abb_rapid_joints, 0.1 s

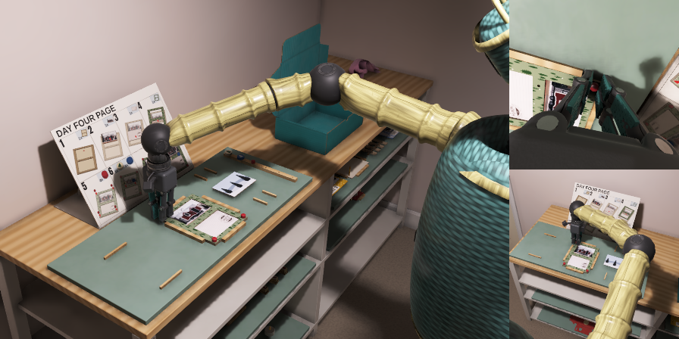R joints 97 9 69 65 105 75 -36, 895 79 44, 0 0 -100, 100 -2 0, 16. Torso joints 595. Camera -68 1143 1044, 45 -73 -52, -84 -54 3
MoveAbsJ [96.7,9.3,69.1,65.3,104.9,75.1,-35.9], vmax, fine, tool0;
g_MoveTo 16.5;
Set_torso [594.9];

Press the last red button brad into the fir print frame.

MoveAbsJ [97.0,9.4,69.3,65.4,105.1,75.3,-36.0], vmax, fine, tool0;
g_MoveTo 16.7;
